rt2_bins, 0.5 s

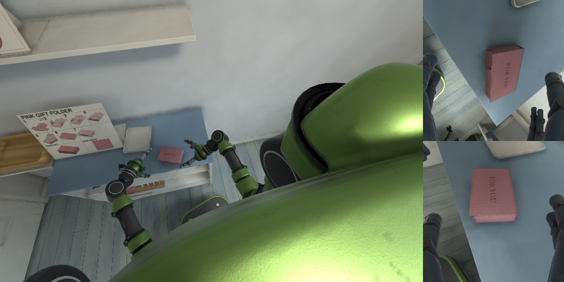R 450 -69 99, 57 63 -53, 77 -63 8, 126, tips 0 -75 146, 12 74 147, -12 74 147. L 496 129 113, 39 -36 -85, 62 -58 53, 126, tips 0 75 146, 12 -74 146, -12 -74 146. Base. Camera 87 -32 893, 40 -23 -89, -51 -86 0

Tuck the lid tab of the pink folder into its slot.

1 128 128 128 128 128 128 0 128 128 128 128 128 128 128 128 128 128 128 128 128 128 128 0 128 128 128 128 128 128 128 128 128 128 128 128
